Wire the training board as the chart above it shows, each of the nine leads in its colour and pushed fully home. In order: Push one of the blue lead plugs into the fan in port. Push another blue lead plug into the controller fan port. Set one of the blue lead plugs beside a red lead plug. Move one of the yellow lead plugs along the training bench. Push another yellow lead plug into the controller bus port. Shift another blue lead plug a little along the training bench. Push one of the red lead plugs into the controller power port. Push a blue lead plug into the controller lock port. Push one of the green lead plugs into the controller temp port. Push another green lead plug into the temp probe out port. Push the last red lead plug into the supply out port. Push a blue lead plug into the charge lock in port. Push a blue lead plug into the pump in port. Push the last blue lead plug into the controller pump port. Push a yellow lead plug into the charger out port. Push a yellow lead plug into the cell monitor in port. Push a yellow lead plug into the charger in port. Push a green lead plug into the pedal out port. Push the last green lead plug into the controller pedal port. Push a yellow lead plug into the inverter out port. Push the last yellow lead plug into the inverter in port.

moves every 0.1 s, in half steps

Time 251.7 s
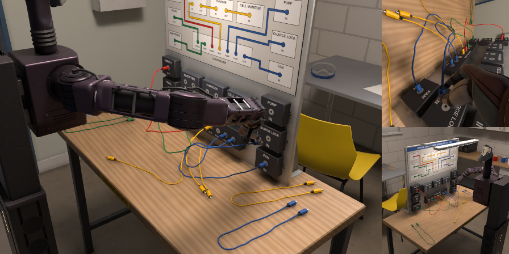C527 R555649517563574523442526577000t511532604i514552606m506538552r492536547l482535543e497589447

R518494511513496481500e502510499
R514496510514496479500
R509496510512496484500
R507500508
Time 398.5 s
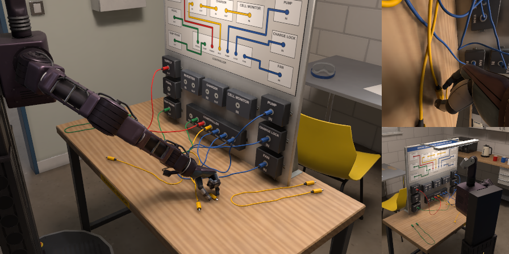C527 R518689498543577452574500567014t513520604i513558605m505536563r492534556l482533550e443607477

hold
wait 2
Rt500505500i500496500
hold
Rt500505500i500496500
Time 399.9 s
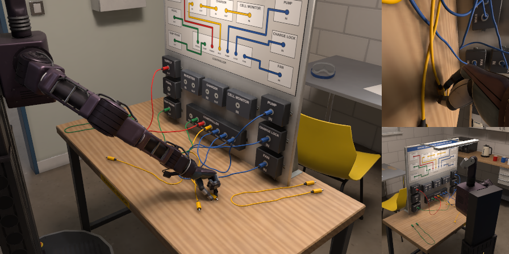C527 R519690498543577452574500567001t513529604i515550605m505536561r492534554l482533549e443607477

Ri502478490m500500497l501500498
R497498503t504521491m500500497r500500498
R499494503r500500498l500500498
R498486501m500500497r500500498l500500498
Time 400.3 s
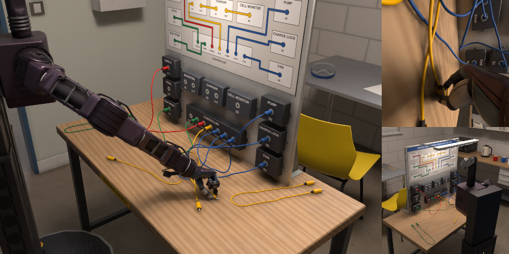C527 R518689498543577452574500567001t512530604i515550605m505536557r492534552l483533547e443607477

R498480501
R497468503m500500497r500500498l500500498
R497452505499500503500
R495430510495500506500e502444485
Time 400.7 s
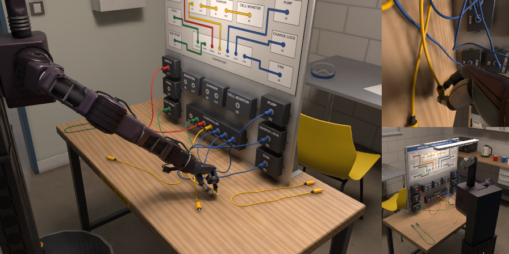C527 R518684499543577452574501567001t512530604i515550605m505537554r492533549l482533544e443603475

R490406516492500509500t505521491m500501499r500501498l500501499e498436480
R486392521490500509500e493438477
R481386525489500512500
R479388527488496514500
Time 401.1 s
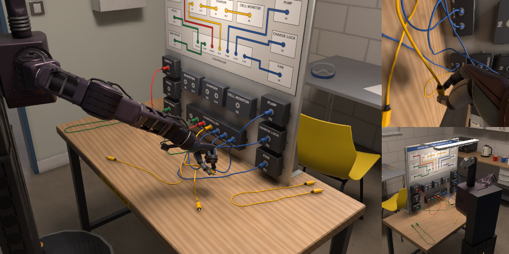C527 R516664502538576448574509567001t513530604i515550605m505537553r492534548l482534543e442591470

R477388532486490515500r499501499l500501499e489460485
R473400540487476512500e485466484
R466420546490460509500
R464440551494446506500
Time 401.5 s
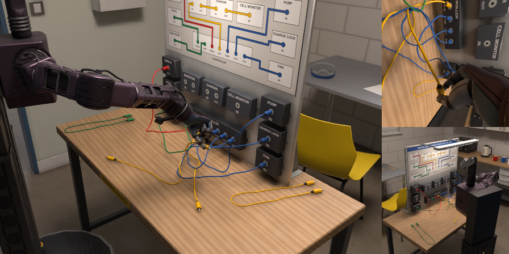C527 R511645509540575448561520576002t514530604i515550605m505537553r491535547l482535542e439583467

R464454553495440504500
R464462553496436501500
R464466553496436501500
R466466552496436501500
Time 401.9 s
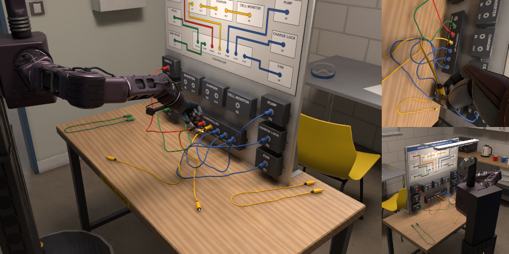C527 R504637520558574466525524594002t514530604i515550605m505537553r491535547l482535542e435581463

R466464552496438501500
R468464552496436499500
R468464552497436499500
R468466552497436499500e504484505
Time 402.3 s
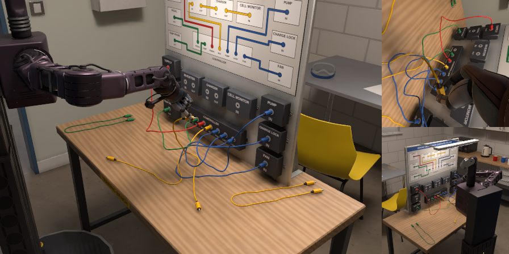C527 R498630530567574491484527595002t514530604i515550605m505537553r491535547l482535542e434579462

R468466552497438499500
R482472562497442499500
R502484581498448501500
R527498594501462502500
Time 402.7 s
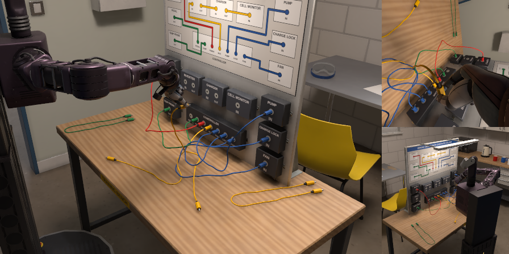C527 R495625543566573516449529581002t515530604i515550605m505537553r491535547l482535542e439576468

R547512598
R559520595503494501500
R564524591503498501500e554514600
R560522580503500501500e544518595
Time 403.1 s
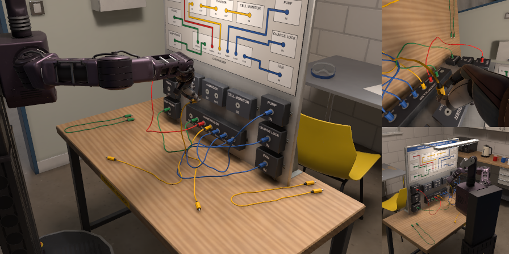C527 R505629562563574523441527576002t515530604i515550605m505537553r491535547l482535542e451578487

R555514562e531518580
R537508539e519516553
R518502517e508506527
hold
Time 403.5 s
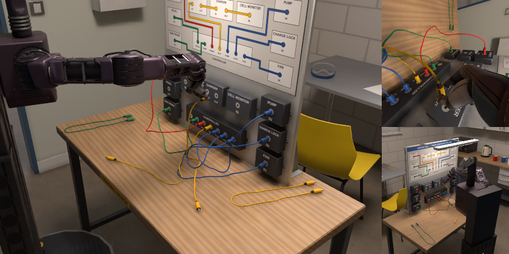C527 R514631571562575523441526576002t515530604i515550605m505537553r491535547l482535542e455580499

R497496499501500497500
R497498499
hold
hold
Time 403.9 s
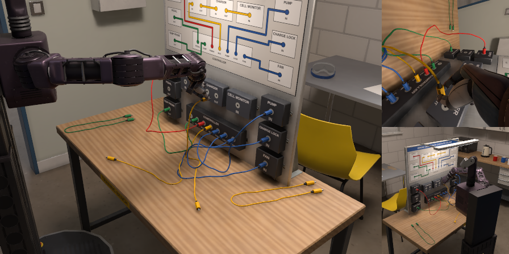C527 R514631571563574524441526577002t515530604i515550605m505537553r491535547l482535542e455580499

hold
hold
hold
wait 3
R515498514497498503500
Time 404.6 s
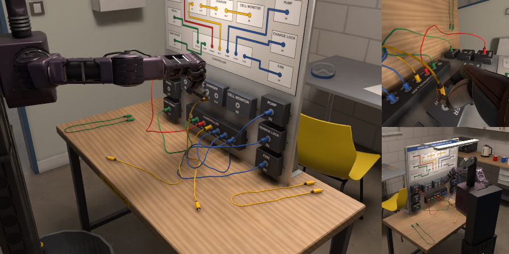C527 R514631571563574524441526576002t515530604i515550605m505537553r491535547l482535542e455580498

R531496526494498506500
R530496528495498506500
R517498520
R507496508
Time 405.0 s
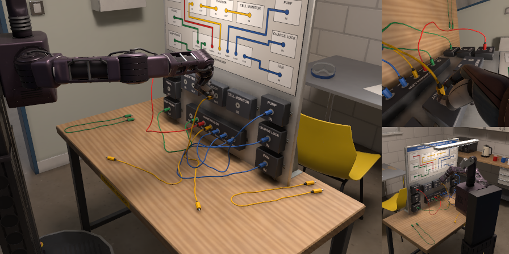C527 R519631575560577522439526575002t515530604i515550605m505537553r491535547l482535542e457582508

R506496505
R504498505
R504498507
R506498505
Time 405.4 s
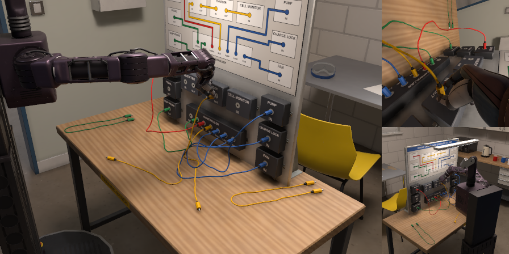C527 R520631576560577523439526575001t515530604i515550605m505537553r491535547l482535542e458583511

R506498505
hold
hold
R508498506t503522490i503475487r500501500
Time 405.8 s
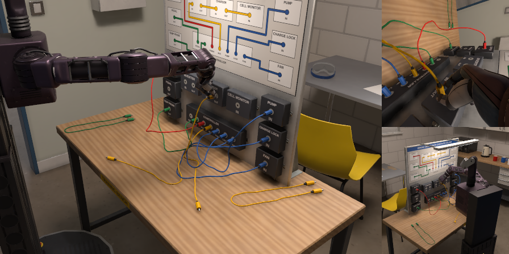C527 R520630576560577523439526575001t515530604i515550605m505537553r491535547l482535542e458583511

R511498507t503524489i504474486
R513498508
R514498506t501524489
R514498504
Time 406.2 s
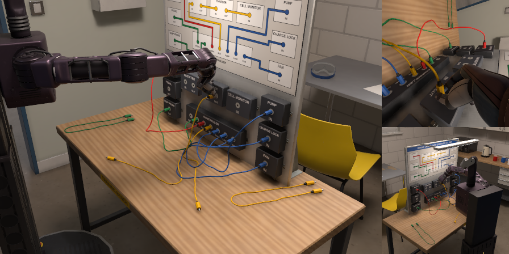C527 R521630577560577523439526575000t519531604i513550605m505537553r491536547l482535542e458584514

Rt497523490
hold
hold
R505500503t498511496i503486495
R499502503t500499500i500499500
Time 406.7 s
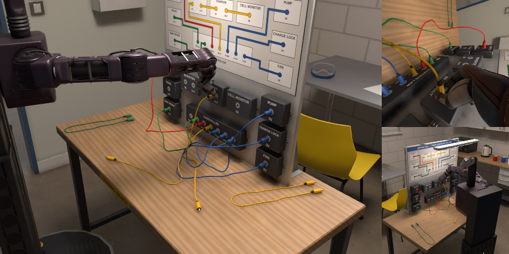C527 R521630577560577523439526575001t519531604i513551605m505537553r491536547l482535542e458584514

R498506501t500498500i500502500
R497510499500504500500t500496500i499504500
R478506484500506500500t500497500i500504500e493488458
R458502471500506500500e487478431
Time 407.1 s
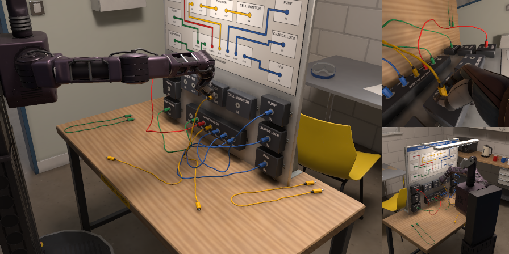C527 R520632575561576521441526577007t519527604i513556605m505537553r491536547l482535542e458583510

R460496473t497496500m500499504r500500501l500499501
R479498488t495496501i499500500m500499506r500498505l500498504
Rm500499506r500499504l500499503
Rt497498500m500500504r500498504l501499505
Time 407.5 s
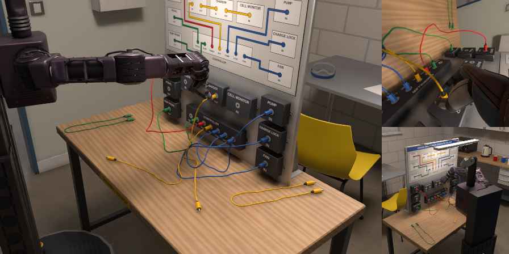C527 R516632572561576521442526577011t515523605i512556605m505536559r492535551l482534546e456581503

Rt498499500m500501503r500498503
R496496501m500500502r500499503l501499503
R494496502m500500502
R493496504t499500500l500500501
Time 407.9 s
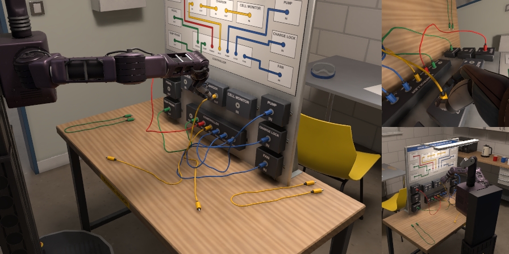C527 R516632573561577521442526577012t513522605i512556605m506536562r492533554l482533549e456581503

R495498504r500501501l500500501
hold
hold
Rt500505500i501494500r500500501
hold
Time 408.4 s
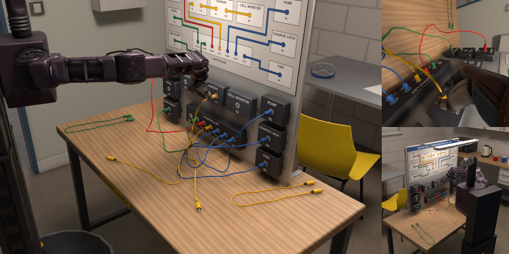C527 R515632573561577521442526577008t513524605i513553606m506536562r492534555l482533550e456580503

Rt500505500i501494500
Rt500505500i501494500
Rt500505500i500495500
Rt500501499i500498499
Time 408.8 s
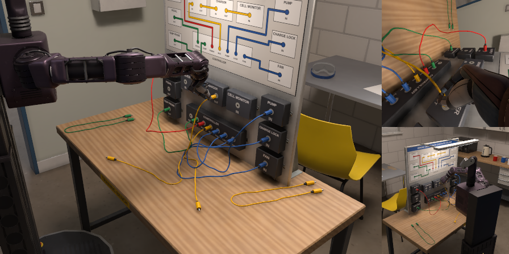C527 R515632573561577521442526577002t513528605i513549606m505536562r492534556l482533550e456580503

Rt500506498i501494497m500500499r500500499l500500499
Rt501510496i502489495m500500497r500500497l500500498
Rt501512496i502488496l501500498
Rt500508497i501492497m500500497r500500498l501500498
Rt500505498i501495498m500500497r500500498l501500498
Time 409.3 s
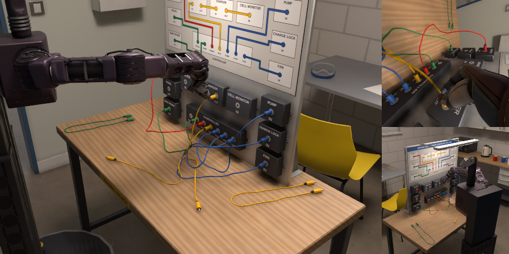C527 R515632573561577521442526577000t514530604i514545605m506536560r492534553l482533548e456580503

Rt500506498i501494498r500500498
R501498504m500500497r500500498l500500498
R506496505r500500498l500500498
R510494505t500508498i501493498m500500497r500500498
R513494508t499510497i501491497r500501498l500501498
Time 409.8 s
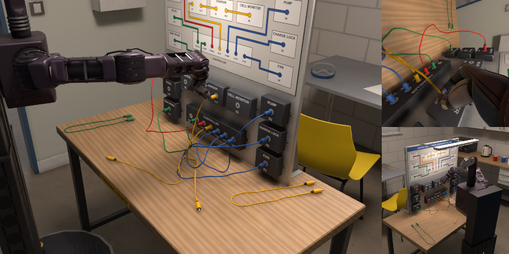C527 R516631573561577520442526577000t514530604i514545605m506537555r492533550l482533545e456581504

R516498512t500512496i501490496m500501498
R519498515t500515495i502488494r500501499
R521500512t501516494i503486493r500501499l500501499
Rt500516494i502485493
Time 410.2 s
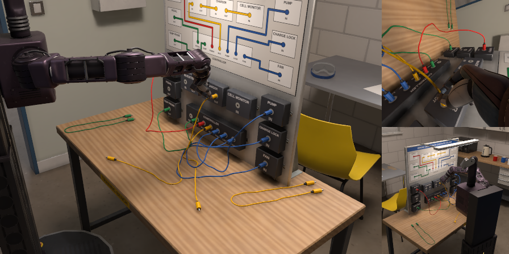C527 R517631573560577521441526577000t515531604i514545605m506538553r492535548l482534544e457581506

hold
Rt500515494r499501499
hold
Rl500501500
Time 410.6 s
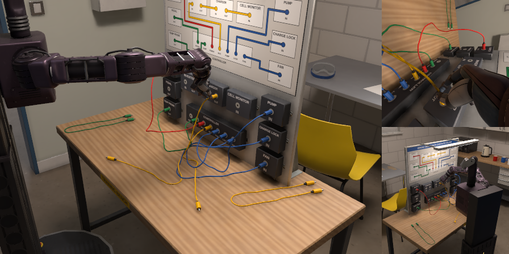C527 R517630574561577521441525577000t518532604i518546605m506538553r491536547l482535543e457581507

R506502505t497508496i498489495m500500502r500500501l500500501
R501502504t496497500i496502499m500499506r500499505l500499502
R501500502t495489501i495511500m500499507l501498505
R497498499t496488501i497514501m500500505r500499506l500499503
